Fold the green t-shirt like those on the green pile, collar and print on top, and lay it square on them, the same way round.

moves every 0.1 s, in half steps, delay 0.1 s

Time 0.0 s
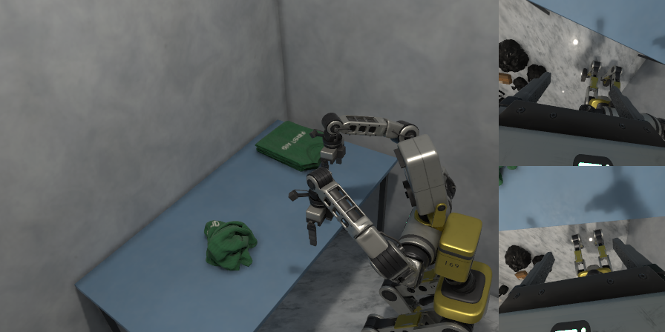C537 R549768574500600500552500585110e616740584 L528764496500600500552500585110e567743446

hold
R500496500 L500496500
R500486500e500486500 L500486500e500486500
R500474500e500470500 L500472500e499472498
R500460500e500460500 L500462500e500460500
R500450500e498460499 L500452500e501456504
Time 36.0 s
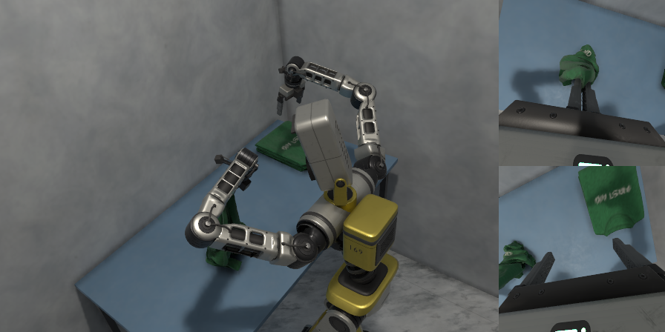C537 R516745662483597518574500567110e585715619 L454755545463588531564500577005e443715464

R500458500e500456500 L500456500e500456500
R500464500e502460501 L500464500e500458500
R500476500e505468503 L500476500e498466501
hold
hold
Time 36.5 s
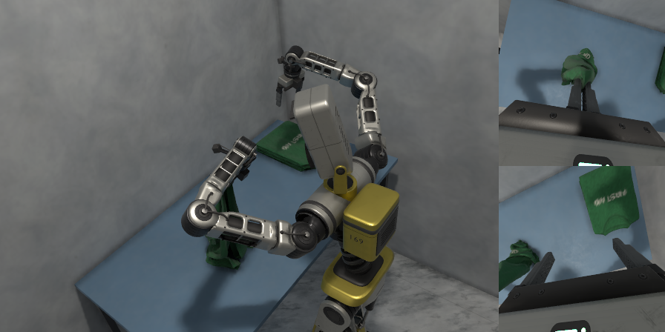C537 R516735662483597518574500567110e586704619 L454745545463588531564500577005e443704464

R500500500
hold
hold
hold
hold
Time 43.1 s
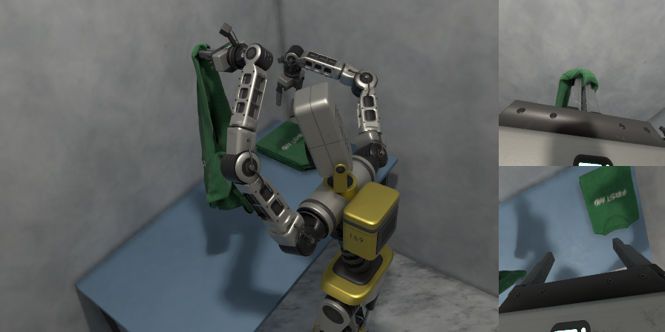C537 R516735662483597518574500567110e586703619 L452627556423512563564500577005e476673475

hold
hold
hold
hold
hold
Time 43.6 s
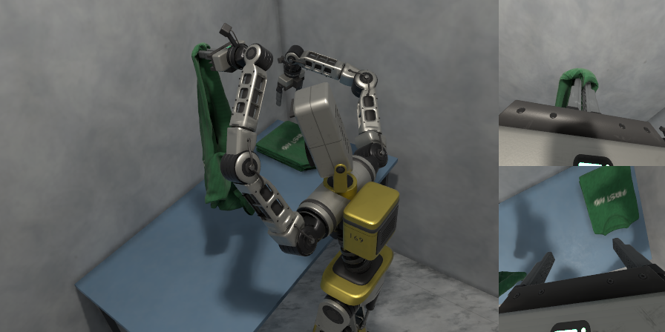C537 R516735662483597518574500567110e586703619 L452627556423512563564500577005e476673475

hold
hold
hold
hold
hold
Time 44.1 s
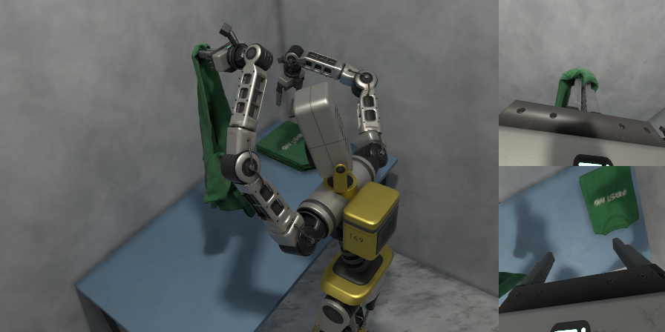C537 R516735662483597518574500567110e586703619 L452627556423512563564500577005e476673475

hold
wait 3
L514502521500510500500
L528506540500520500500
L535510548500526500500
L536510546500526500500
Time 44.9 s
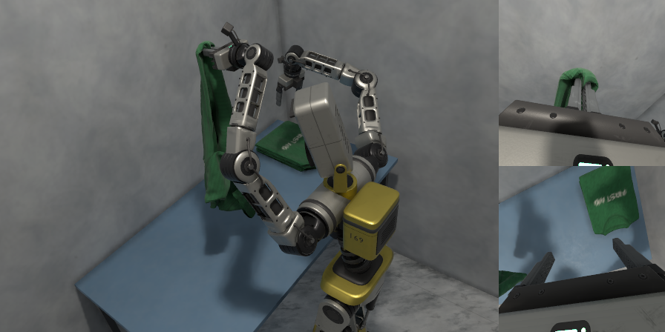C537 R516735662483597518574500567110e586703619 L455628560428512568569500572005e475673477

L535508544500526500500
L534508546500526500500
L534508546500526500500
L533508545500526500500
L535508544500526500500
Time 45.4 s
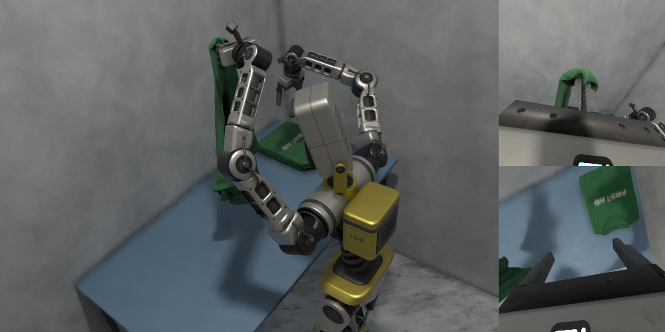C537 R516735662483597518574500567110e586703619 L465631574449513585586500552005e473675481

L535508544500526500500
L535508544500526500500
L533510543500524500500
L535510542500524500500
L535508542500526500500
